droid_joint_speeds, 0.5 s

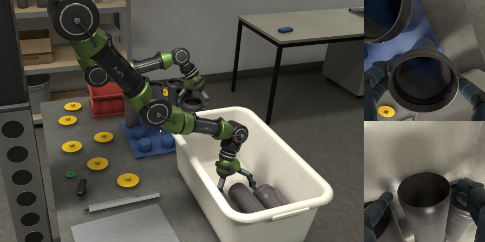R joints -1 29 41 -13 -91 11, 615 -280 50, 33 -30 -90, 94 2 34, 100, tips 0 -59 146, 12 58 147, -12 58 146. L joints -3 13 90 22 -69 146, 599 152 191, -2 0 -100, 81 -59 -1, 75, tips 0 46 145, 12 -46 147, -12 -46 147. Torso joints 716. Base. Camera -37 -1298 1038, 32 80 -50, 93 -35 4

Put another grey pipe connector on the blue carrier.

[0.00, 0.00, -0.01, 0.00, 0.00, 0.00, 0.39, 0.000, 0.023, 0.000, 0.000, -0.026, 0.000, 0.000, -0.027, 0.000, 0.00, 0.00, 0.00, 0.00, 0.00, 0.00, 0.42, 0.000, 0.060, 0.010, 0.000, -0.051, 0.007, 0.000, -0.051, 0.007, 0.000, 0.000, 0.000, 0.000]
